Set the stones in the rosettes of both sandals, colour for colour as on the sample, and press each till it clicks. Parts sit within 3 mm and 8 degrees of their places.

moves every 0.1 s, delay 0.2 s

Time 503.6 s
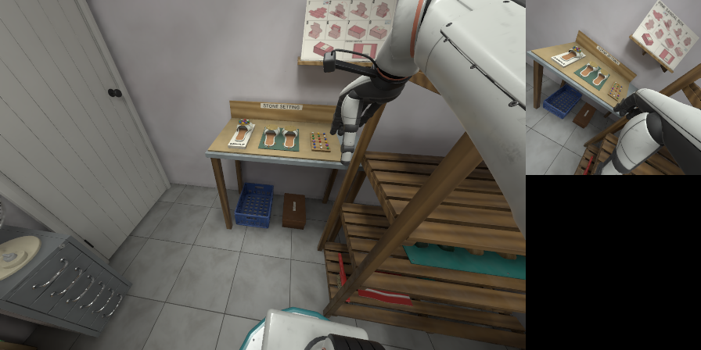C540 R554559358500600500517500598136t521485675i530648677m506649678r482650673l460647646e541535230

hold
B502503500
B507512500
B514524500
B521536500
B527545501
R499500501 B530550501
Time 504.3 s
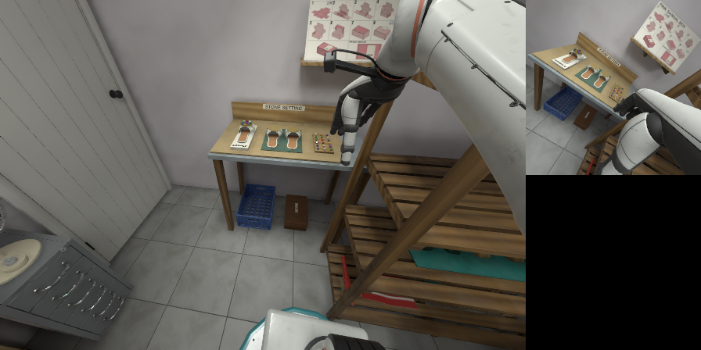C540 R551563359500600501517499598136t521484675i530648677m506649678r482650673l460647646e537539231

B531552501
B531552500
B528548500
B524542500
B519532501
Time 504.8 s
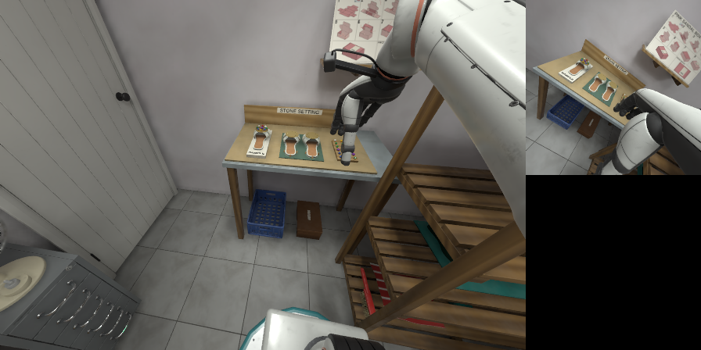C539 R552559357500600500518500598136t521484675i530648677m506649678r482650673l460647646e538535229

B513521500
B506510500
B506503500
B514503501
B527506502
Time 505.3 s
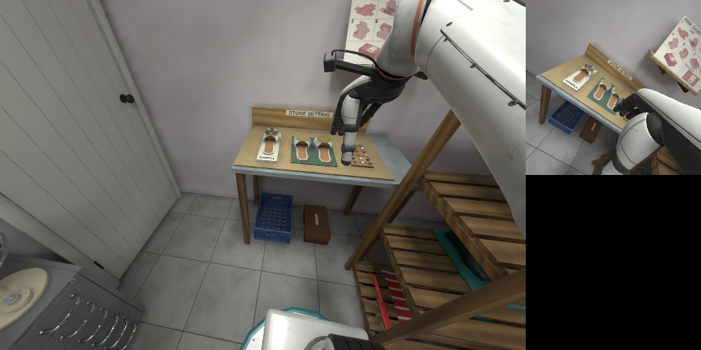C540 R556559355501600500518500598136t521484675i530648677m506649678r482650673l460647646e541534227

B540510503
B549512504
B555513504
B560514504
B561514505
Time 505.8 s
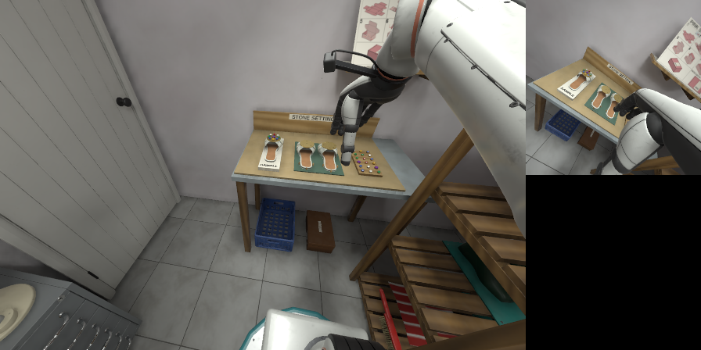C540 R556559361500600501517499598136t521484675i530648677m506649678r482650673l460647646e543535232

B561514505
B556513504
B550512503
B542511503
B532508503
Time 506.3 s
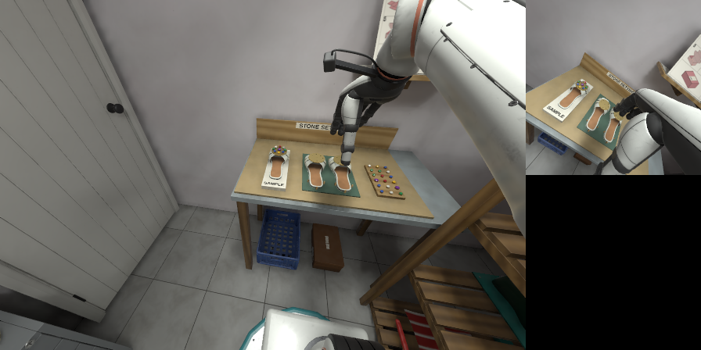C539 R554559364500600500518500598136t521484675i530648677m506649678r482650673l460647646e541535233

B520505502
hold
hold
hold
hold
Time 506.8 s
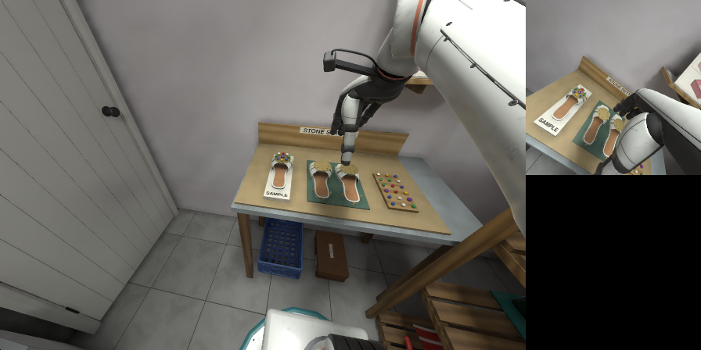C539 R554560360500600500517500599136t521484675i530648677m506649678r482650673l460647646e541536232

hold
R500500500
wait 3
Rm500498500
Ri497500500m500479499r500489502l500498501
Ri494500500m500442482r500447494l502472509
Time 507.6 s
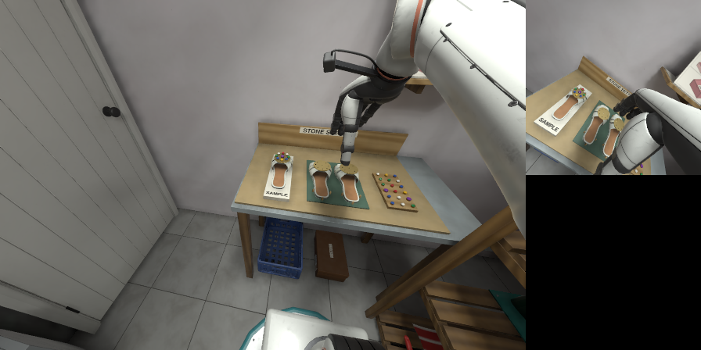C539 R554559359500600500516500599136t521484675i530648677m506649678r482650673l460647646e542535231

Ri493500499m502423449r502412457l508428497
Ri494500499m503438433r503424428l510412459
Rm503471448r502462436l506441434
Ri499500500r501493467l502479446
Rm500499493l500500475
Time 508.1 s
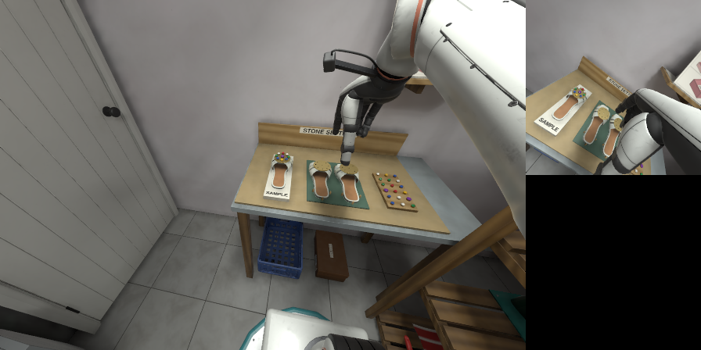C539 R554559359500600500516500599101t521484675i522648676m508565620r484558618l469561627e542535231

Rm500500498r501500497l502500496
R503501500t500503501i500490502r501501493l501501496
R513505500500503500500t500509501i500484502
R524508501500505500500t500511501i500483501
R532511500500506500500t500511500i500487500
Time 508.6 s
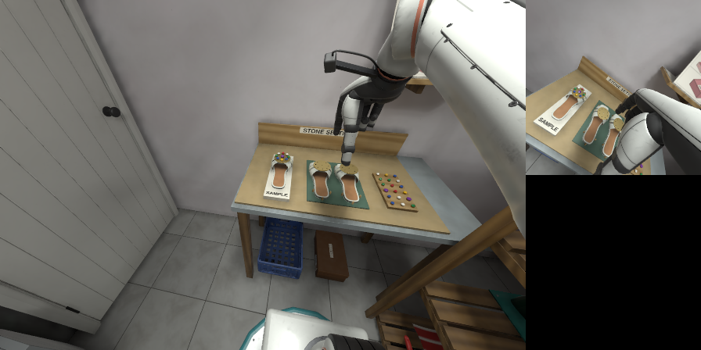C539 R555559359500600500517500599095t522486676i522643677m509562606r486557596l470555587e542535231

R538513499500507500500t500512500i500488500
R540514498500508500500t500513500i500487500
R543514496500509499500t500513500i500487500
R544515493500509499500t500512500i500488493
R544515491500509499500t499512500i500488485
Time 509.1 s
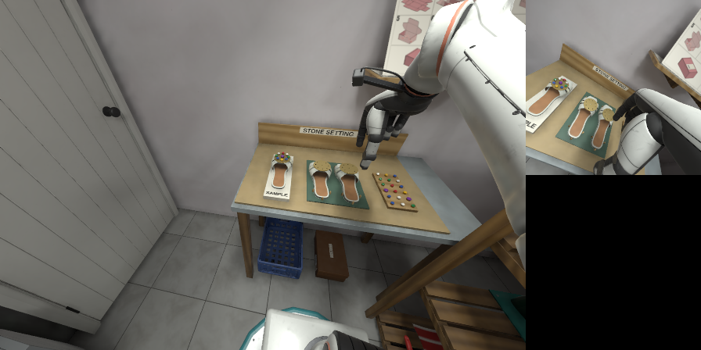C539 R574566359499600500530500595064t522506677i522619678m509562606r486557594l470555585e539534232

R544515490500509499500t500510498i502488480
R543515488500509499500t500510492i502490485
R541514486500508499500t501510484i502490493
R537513486500507499500t501508484i501490499
R533512486500507499500t500505488i501489500
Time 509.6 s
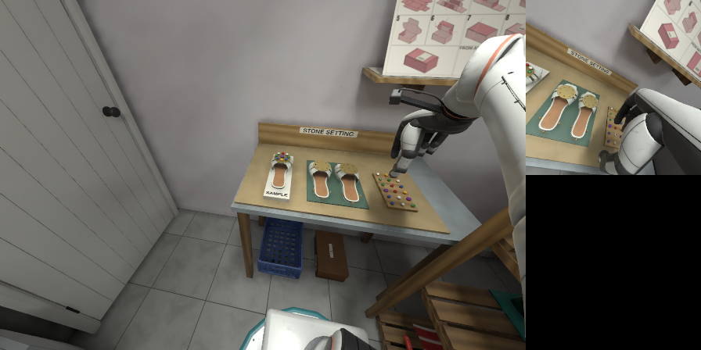C539 R598575354499600500545500589036t522523672i524599657m509562606r486557594l470555585e536534236

R527509488500506499500t501508492i500495500
R514504493t502511496i501495500
Rt502510498
Rt501507499
hold
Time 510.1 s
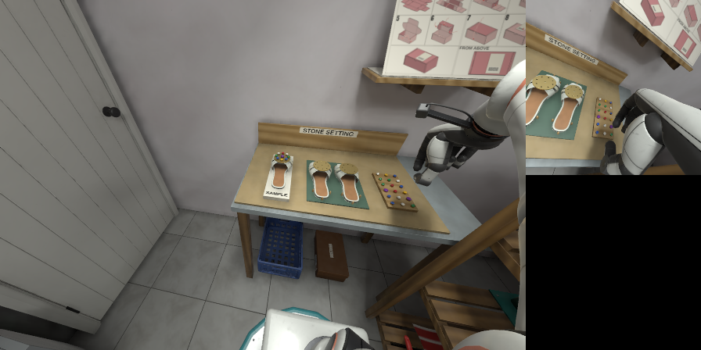C539 R612579349499600501553500585016t524537655i525588657m509562606r486557594l470555585e535534239

Rt500502500
Rt500502500
Rt500503500
R501499500t500500499i500499499
R504498501t500503499i500496498m500500498r500500498l500500498
R509497502t500502500i500500499m500500499r499500500l500500499
R514497503t500503499i500498499m500500499r500500499
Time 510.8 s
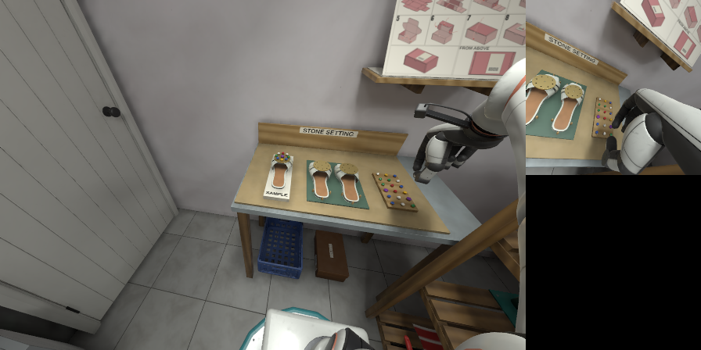C539 R612579349500600500553500585009t524544654i525587657m509562606r486557594l470555585e535534239

R520497505t500501501i500502501m500500501r500500501l501500501
R528500508
R535505509
R538514510
R537522510
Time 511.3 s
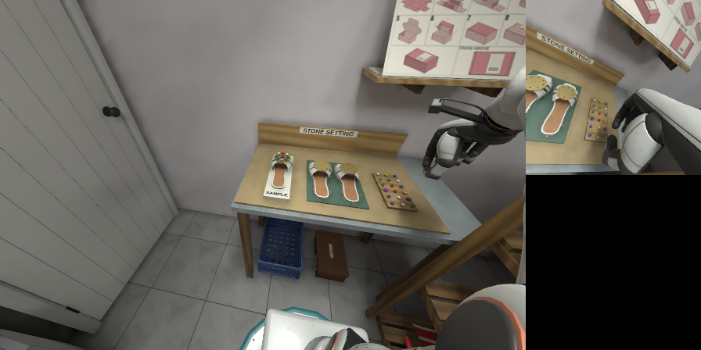C539 R621578351500600500553500585006t524547654i526586656m509562605r486557593l470555585e540533246

R533530508500501499500
R526535506
R520540505
R515543504
R509544502
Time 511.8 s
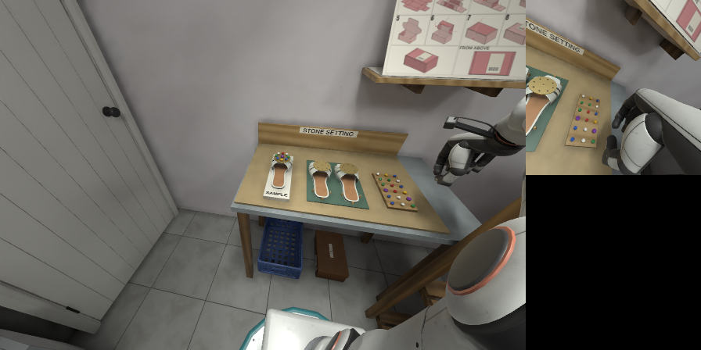C539 R639591356499600499553501585006t524547655i526587657m509562605r486557594l470555585e551533256

R506543501
R503535500
R500526499
R499517499
R499511499
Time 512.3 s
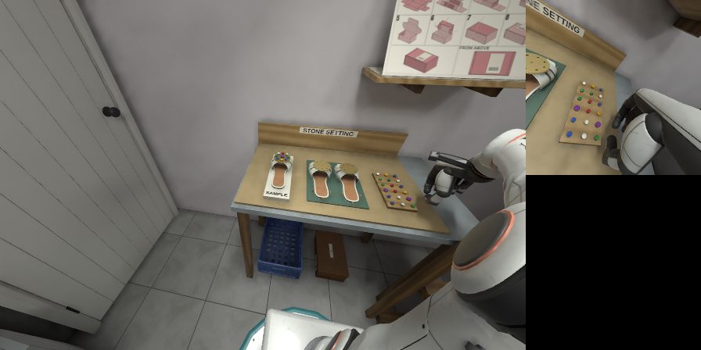C539 R645614358499600499553501585006t524547655i526587657m509562605r486557594l470555585e556534260

R499506500
R499504500
hold
hold
hold
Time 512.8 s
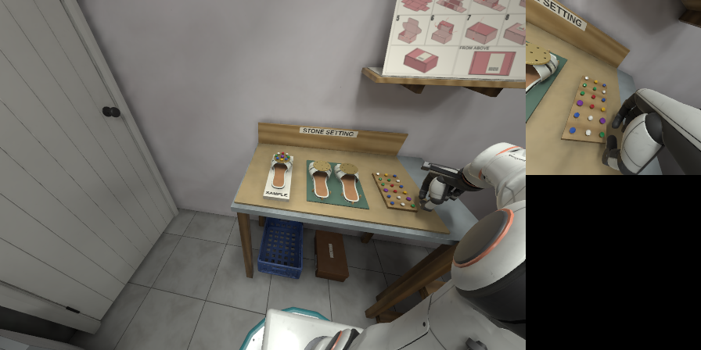C539 R645620358500600500553500585006t524547655i526587657m509562605r486557594l470555585e556534261

R500499499
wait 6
R499499499
hold
hold
R497502502
R495506504
R495513504
R496517503
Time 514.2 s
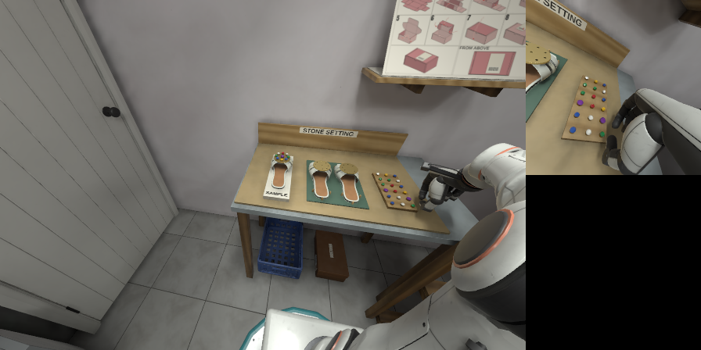C539 R645620358500600500553500585006t524547655i526587657m509562605r486557594l470555585e556534261

R497515502
R498512501
R499508500
R499505500
R499504500i499501501
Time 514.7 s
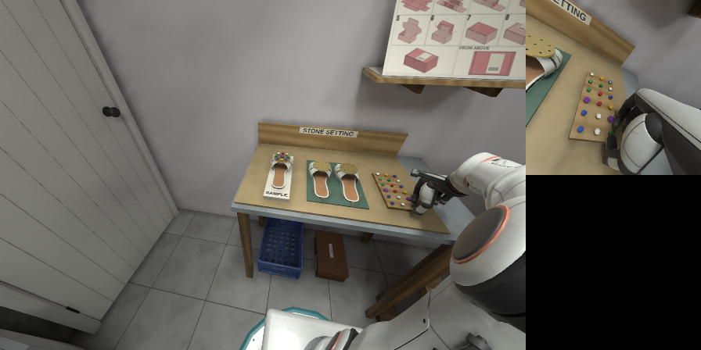C539 R643627360500600500554500584006t524547655i526587657m509562605r486557594l470555585e557534262

hold
hold
hold
R498499499t500503500i500499501
R498495499t500505500i500496501
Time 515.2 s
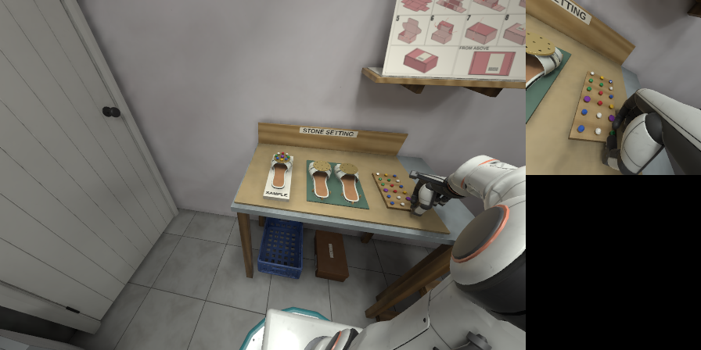C539 R643629360500600500554499584006t524547655i525586656m509562605r486557594l470555585e557534262

R499495500t500505500
Rt500504500i501494500
Rt500503500i501494500
Rt500498500i501494500
Ri501494500
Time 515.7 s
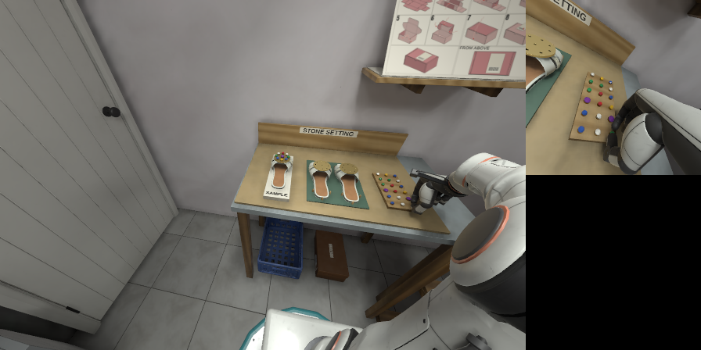C539 R643628360500600500554500584000t524551655i525582657m509561605r486557594l470555585e557534262

Rt500501499i500498499
Rt500505498i500498498m500500497r500501497l500501497
Rt501506498m500500495r500500496l501500496
Rt501506498i501497498r500500496l501500496
Ri501496498m500500495r500500496l501501496
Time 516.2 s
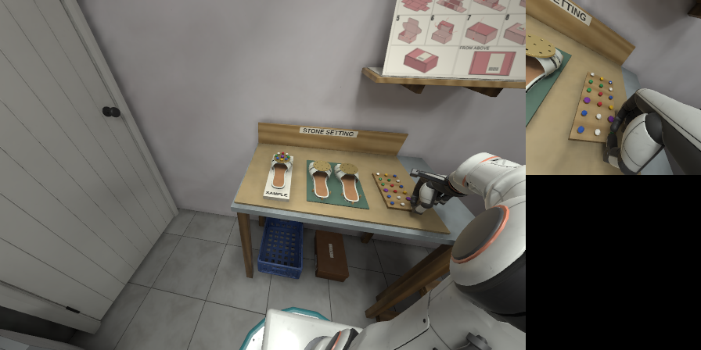C539 R643627360500600500553500584000t524550655i526577657m509562605r486557593l470555584e557534262

Rm500500496r500500496l501501496
R499497499m500500496r500501496
R499494499m500500496r500501496l500501497
R500492500m500500496l500501497
R500490500m500501496r499501497
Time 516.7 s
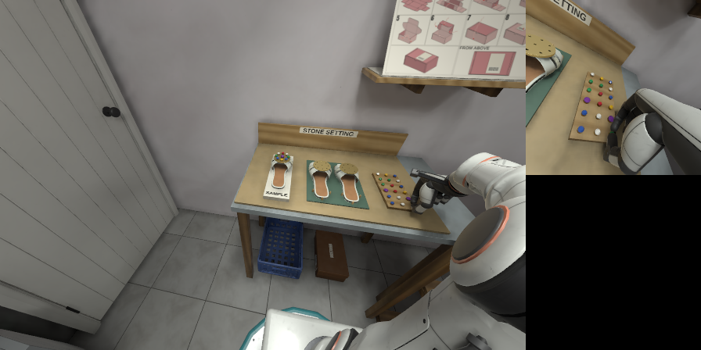C539 R643627360500600500553500584000t524551655i527578657m509562597r486557586l471557578e557534262

R498486501r499502498l500501498
R495482503
R489479507
R482477512
R472478520
